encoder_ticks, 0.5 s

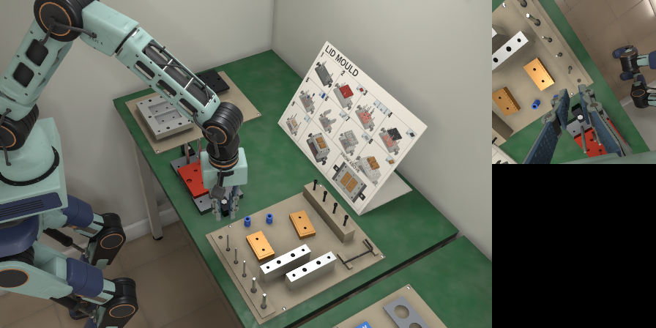R joints 22 31 -14 97 9 53 -121, 459 -275 129, 0 1 -100, -99 16 0, 20. Torso joints 334. Base. Camera 267 -964 1059, 23 64 -73, 95 -32 1
2299,2405,1887,3150,2154,2654,676,20,334,0,0,2048

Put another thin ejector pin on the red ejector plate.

2336,2450,1893,3130,2162,2626,643,20,334,0,0,2048
